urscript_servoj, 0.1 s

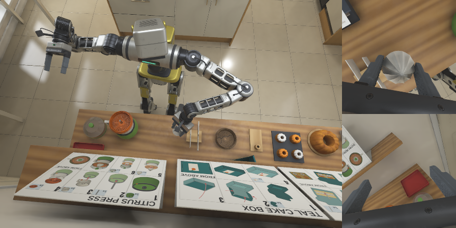R joints -11 67 82 140 -92 92 47, 308 -385 488, 94 2 -33, -9 -94 -32, 110. L joints 75 73 -75 132 -103 73 26, 385 224 200, 32 -21 -92, -55 -83 0, 56. Torso joints 447. Base. Camera 627 251 1222, -31 -8 -95, -24 97 0
servoj([-0.1843, 1.1704, 1.4245, 2.4471, -1.5974, 1.6034, 0.8190]) # right
rq_move(0) # right
servoj([1.3087, 1.2819, -1.3133, 2.3103, -1.7902, 1.2718, 0.4533]) # left
rq_move(125) # left
set_torso([0.447])
set_base([0.000, 0.000, 0.0000])

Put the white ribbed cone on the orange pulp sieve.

servoj([-0.1841, 1.1708, 1.4245, 2.4458, -1.5968, 1.6031, 0.8181]) # right
servoj([1.3481, 1.1010, -1.3196, 2.2836, -1.7951, 1.3253, 0.4919]) # left
rq_move(148) # left
set_base([0.000, 0.000, 0.0002])
